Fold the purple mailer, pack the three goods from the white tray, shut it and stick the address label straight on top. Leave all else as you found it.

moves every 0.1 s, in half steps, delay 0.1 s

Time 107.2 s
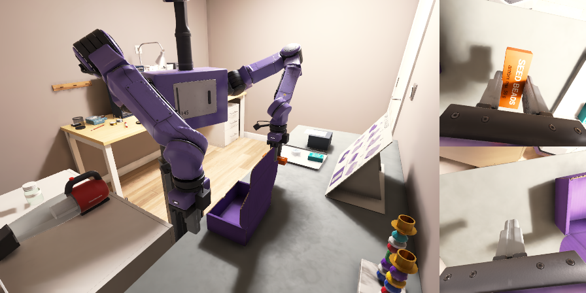C524 R481600352500600501552499585000e426500396 L555609458500600499556501583035e583508525

L407486403499490502500e460480376
L409486403e453486382
L411486402e448492388
L412488400e446500394
L418490396e443508397
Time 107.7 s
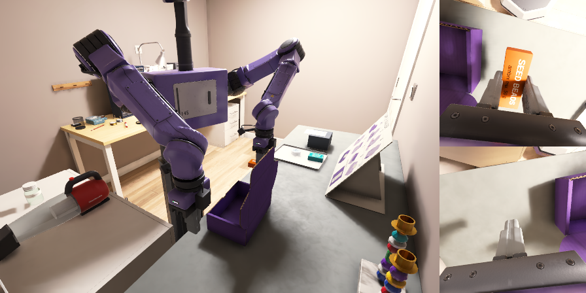C524 R481600352500600501552499585000e426500396 L537607439500600499552501585035e575503500

L425494392e442518402
L438502386e444530408
L457514379e447544413
L476520390e455548427
L490516424e471536454
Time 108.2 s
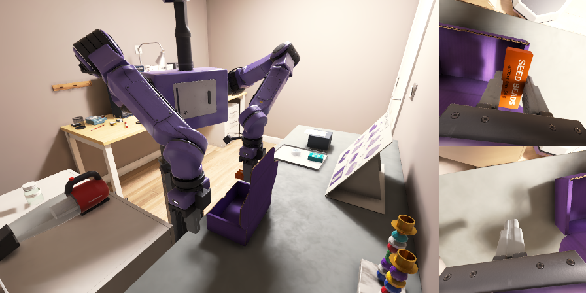C524 R481600352500600501552499585000e426500396 L524607417499600500552501585035e563507480

Le486518479
hold
hold
hold
hold
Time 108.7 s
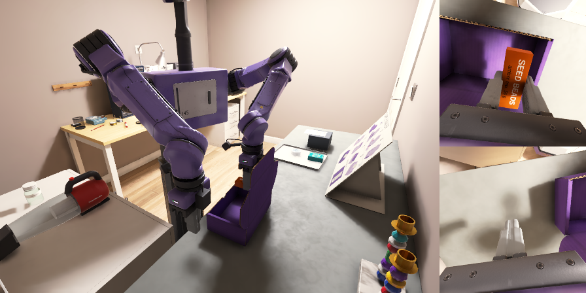C524 R481600353500600501552499585000e426500396 L524608410499600498552502585035e560512475

hold
hold
L499498504
hold
hold
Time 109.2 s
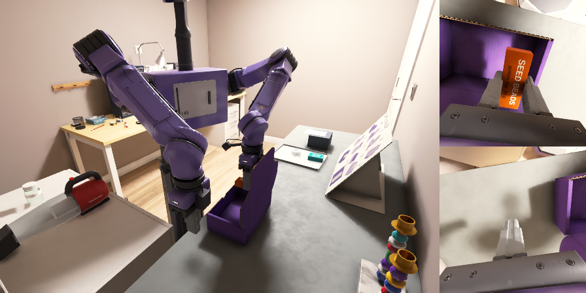C524 R481600352500600501552499585000e426500396 L524608410499600498552502585035e560512475

hold
hold
L500522500
L502544499
L502566499e497538480
L501574498e497542480
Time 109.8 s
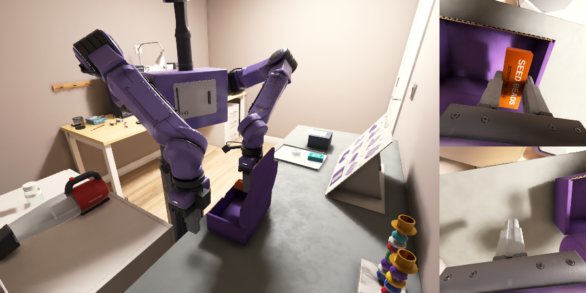C524 R481600353500600501552499585000e426500396 L524612410499600499552502585035e559513474

L499576498e496548478
L498576499e492546479
L498564501e493540483
L498550501e494532487
L500530500
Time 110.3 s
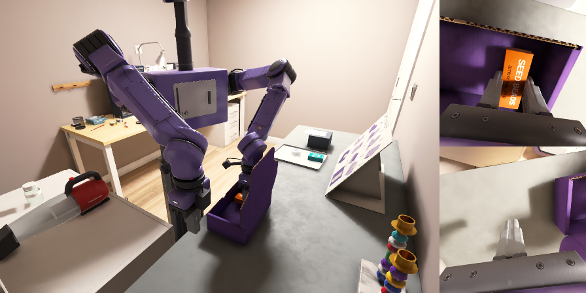C524 R481600352500600501552499585000e426500396 L523627410499600499552502585035e558522470

L500514500500500500510
hold
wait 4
L500494500
L501468502
L501436502
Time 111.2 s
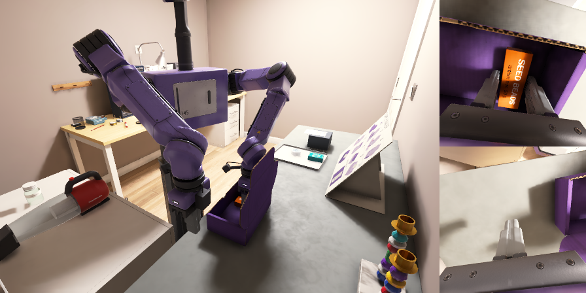C524 R481600352500600501552499585000e426500396 L523630410499600499552502585045e558524469

L501410502e511444526
L502400508e513440532
L506404536e523434548
L512412567500500500500e533428566
L522422594e544428583
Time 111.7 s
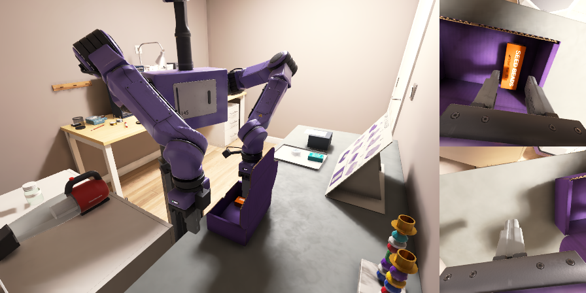C524 R481600352500600501552499585000e426500396 L524614411499600498552502585045e560514474

L532430607e547436597
L550444609e554450606
L570460603e556468613
L588476594e558486615
L601490588502500499503e557502617
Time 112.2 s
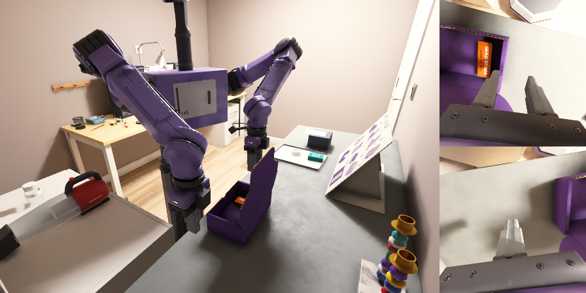C524 R481600353500600501552499585000e426500396 L531600431499600497552503585045e570502493

L608498582e553516616
L612504577502500499503e546526616
L614508575e540534616
L615508572502500499503e531538614
L615510572e525544613
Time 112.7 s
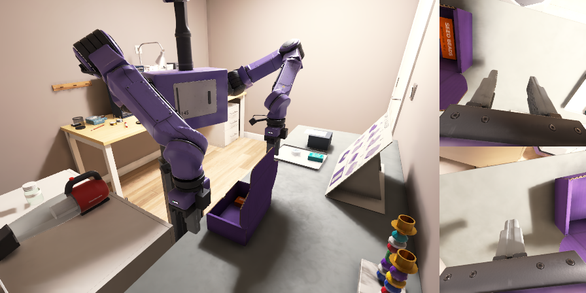C524 R481600353500600501552499585000e426500396 L553599447499600497552503585051e581504517

L616510574502500499503e518550611
L614512575e511556609
L614514576501500498503e505562609
L611520579e498570600
L610524582501500498503e493580595
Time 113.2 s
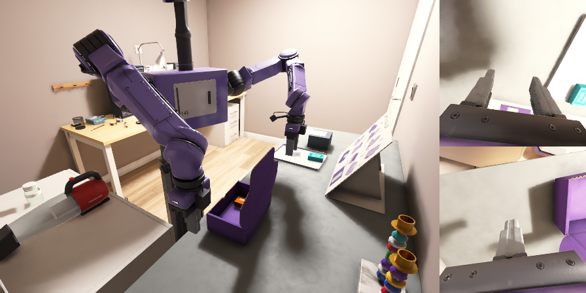C524 R481600352500600501552499585000e426500396 L576601461499600497552503585060e584515541

L606528585e486594593
L602532586e479610589
L599538589502498499500e471630583
L595542590502498499505e463636568
L592546593
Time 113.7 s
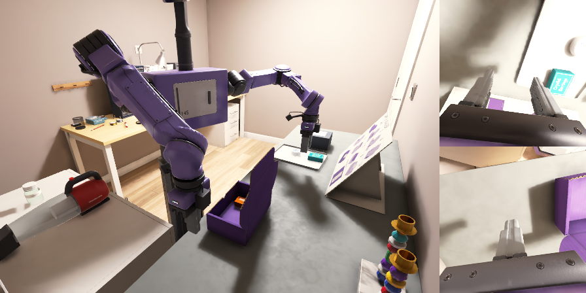C524 R481600353500600501552499585000e426500396 L597606478499600497552503585063e581535560

L590548594504500499503
L589550596504500499500
L585546591e467558524
L562534568
L536520540
